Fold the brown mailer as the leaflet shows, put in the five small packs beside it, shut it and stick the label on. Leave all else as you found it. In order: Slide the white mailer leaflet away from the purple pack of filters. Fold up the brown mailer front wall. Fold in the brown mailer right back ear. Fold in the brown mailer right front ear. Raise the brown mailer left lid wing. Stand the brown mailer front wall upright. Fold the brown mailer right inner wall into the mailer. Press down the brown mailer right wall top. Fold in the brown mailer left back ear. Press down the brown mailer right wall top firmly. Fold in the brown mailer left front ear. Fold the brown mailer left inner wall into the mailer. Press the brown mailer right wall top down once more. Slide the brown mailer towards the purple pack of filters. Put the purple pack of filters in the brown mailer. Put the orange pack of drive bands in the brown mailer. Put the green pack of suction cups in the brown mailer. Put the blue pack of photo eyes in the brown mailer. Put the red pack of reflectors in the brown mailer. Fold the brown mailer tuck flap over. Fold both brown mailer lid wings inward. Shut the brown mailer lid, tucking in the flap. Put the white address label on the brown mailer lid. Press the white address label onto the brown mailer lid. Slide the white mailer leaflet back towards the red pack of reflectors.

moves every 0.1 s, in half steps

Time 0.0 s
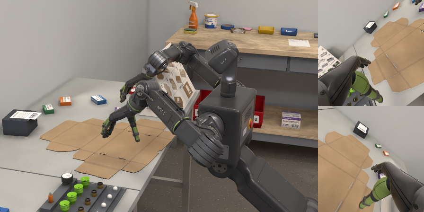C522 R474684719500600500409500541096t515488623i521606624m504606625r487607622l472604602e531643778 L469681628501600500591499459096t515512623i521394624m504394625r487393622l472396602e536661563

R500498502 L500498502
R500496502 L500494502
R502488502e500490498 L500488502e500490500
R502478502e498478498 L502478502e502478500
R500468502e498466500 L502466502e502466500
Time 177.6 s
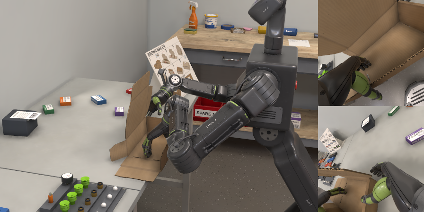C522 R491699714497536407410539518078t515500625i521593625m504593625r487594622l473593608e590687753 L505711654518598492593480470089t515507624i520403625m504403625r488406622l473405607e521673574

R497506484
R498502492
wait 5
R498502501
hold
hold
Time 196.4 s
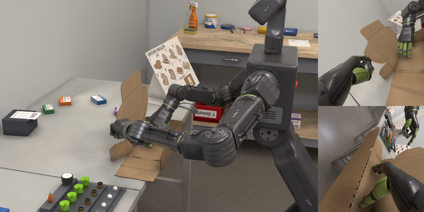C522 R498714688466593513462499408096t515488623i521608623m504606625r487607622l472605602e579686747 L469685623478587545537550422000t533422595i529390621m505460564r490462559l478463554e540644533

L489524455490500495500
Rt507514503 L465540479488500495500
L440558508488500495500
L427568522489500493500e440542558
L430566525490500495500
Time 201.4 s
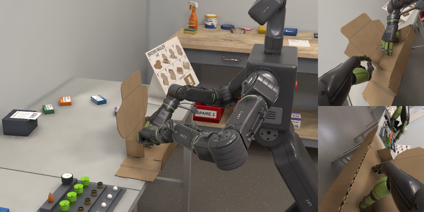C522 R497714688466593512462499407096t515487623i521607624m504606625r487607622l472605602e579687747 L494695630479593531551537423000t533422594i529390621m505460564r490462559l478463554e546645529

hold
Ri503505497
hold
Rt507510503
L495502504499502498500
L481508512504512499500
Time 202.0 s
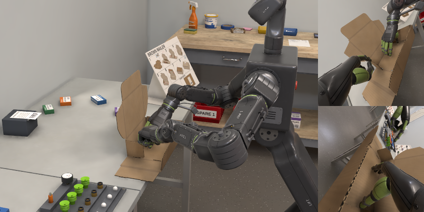C522 R498714688466593513462499407096t515488623i521608623m504606625r487607622l472605602e579687747 L493696630480593531550537422000t533422594i529390621m505460564r490462559l478463554e546644529

L464512519507522502500
L460512518507524504500
L461512516505520503500
Ri504505497 L463512515505520503500
L461512518507524502500
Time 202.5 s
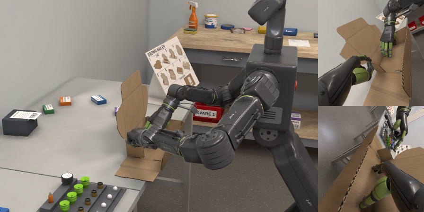C522 R497714688466593513462499407096t515488623i521608623m504606625r487607622l472605602e579687747 L483699635485590540533543416000t533422594i529390621m505460564r490462559l478463554e539647535

L462514520507524504500
Rt507510503 L479524513505516503500
L497530505
Rt507510503 L506522500
L508512498
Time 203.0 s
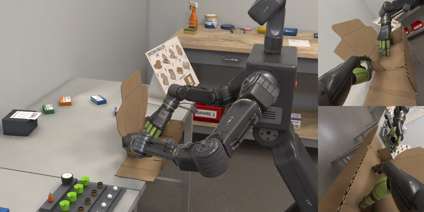C522 R497714688467593513462499408096t515488623i522608623m504606625r487607622l472605602e579687747 L480704637488589545524546415000t533422594i529389621m505460564r490462559l478463554e537656539

Ri503505497 L508508498
L508510500i500502501
L512512498i500502501
L512514497i500503502
L508514498i500504502
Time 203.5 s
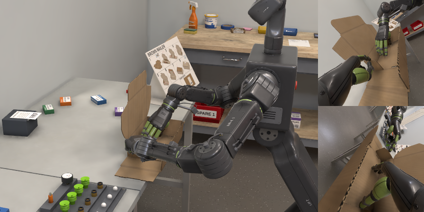C522 R497714688466593513462499408096t515488623i522608623m504606625r487607622l472605602e579687747 L483707636487588545524547415000t533422594i529385619m505460564r490462559l478463554e538656538

L504514501i500506503
Ri502505498 Li500508503
Li500510504
Li500511504
Ri502503498
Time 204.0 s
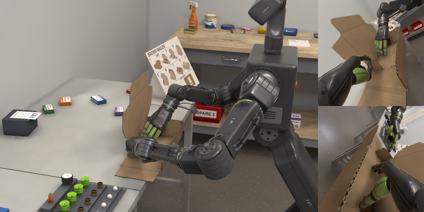C522 R497715688467593513462499408096t515488623i521610622m504606625r487607622l472605602e579687747 L483707636487588546524547415000t533422594i529385619m505460564r490462559l478463554e539657538

Ri502501499 Li500511504
R501524502i502501499 L502512499i500512504
R501522504i502501499m499501500 Li500513505
R501518504i502501499 L502514499
R501514504i502501499 Li500514505
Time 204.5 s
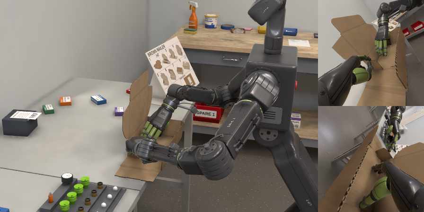C522 R497714688467593513462499407096t515487623i521609623m504606625r487607622l472605602e579687747 L483707636487588546524548416000t533422594i529385619m505460564r490462559l478463554e539657538

R504510505 L502514499i499516505
R504508507t507510503i502500499m501500500 Li499517506
R505506509 L502514499
R505506509t506508502 Li499518506
R505506511 Li499519506
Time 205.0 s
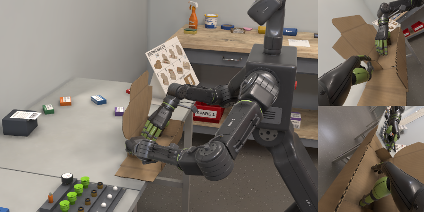C522 R498714689467594513462499407096t517492624i523607624m504606625r487607622l472605602e579686748 L483707636487587547524549416000t533422594i530386620m505460564r490462559l478463554e540658538

Rt505505501 Li498520506
R502508508t504503500i500502498 Li498520506
Rt504501500
Rt504500500i499503498 Li498520506
Rt503498500i499504498 Li498521506
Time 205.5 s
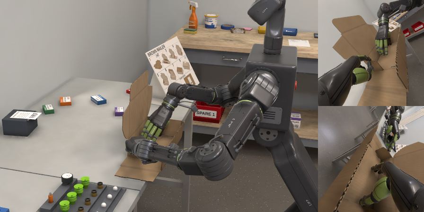C522 R498714690467594513462500407096t517493624i522606624m504606625r487607622l472605602e579686749 L483707636487587547524549416000t533422594i529387620m505460564r490462559l478463554e540658538

Rt503497500
Rt503496499 Li498521505
Ri500505497 Li498522505
R502506508t503495498 Li498522505
R502500508t502494498
